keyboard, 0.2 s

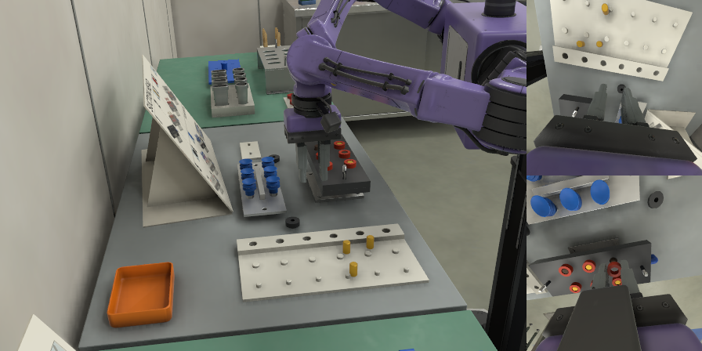R 99 479 1180, -1 100 0, -10 0 100, 25. L 68 451 912, 0 100 0, -100 0 -10, 28. Base. Camera 595, -2 44 90, 100 5 0

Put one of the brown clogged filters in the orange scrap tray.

R> a1 r13 w25 x5 L> d5 f3 w43
